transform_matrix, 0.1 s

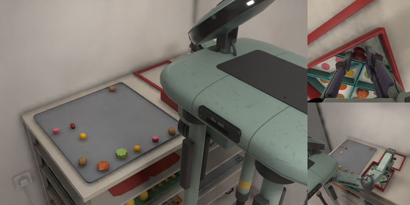R 650 -376 59, 0 0 -100, -47 -88 0, 29. Base. Camera -371 615 868, 68 -49 -55, -59 -81 -1
matrix: 0.883 -0.469 0.004 0.650 -0.469 -0.883 0.001 -0.376 0.003 -0.003 -1.000 0.059; gripper: 0.029
base: 0.000 0.000 0.000

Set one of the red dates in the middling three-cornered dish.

matrix: 0.883 -0.470 0.004 0.650 -0.470 -0.883 0.002 -0.376 0.003 -0.003 -1.000 0.053; gripper: 0.027
